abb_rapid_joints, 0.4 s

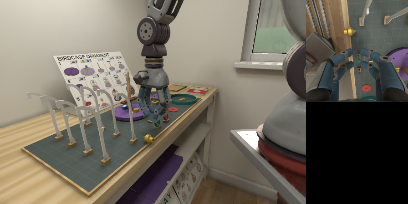R joints 36 18 133 4 29 -1, 613 -221 886, 2 3 -100, 79 -61 0, 16, tips 19 -16 147, 18 16 146, -18 16 147, -18 -16 146. Torso joints 378. Base. Camera 641 311 1105, -4 -94 -33, -100 5 -2
MoveAbsJ [35.8,18.4,132.8,3.7,28.9,-1.2], vmax, fine, tool0;
g_MoveTo 15.6;
Set_thumb [18.7,-15.8,146.7];
Set_index [18.4,15.7,146.4];
Set_middle [-18.4,16.1,146.7];
Set_ring [-18.4,-16.1,146.3];
Set_torso [377.9];
Set_base [0.0,0.0,0.0];

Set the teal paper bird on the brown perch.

MoveAbsJ [36.1,19.5,132.6,3.9,28.0,-2.1], vmax, fine, tool0;
g_MoveTo 16.2;
Set_thumb [18.7,-15.7,146.4];
Set_index [18.4,16.2,146.5];
Set_middle [-18.4,15.8,147.1];
Set_ring [-18.4,-16.5,146.4];
Set_base [0.0,-0.1,0.0];
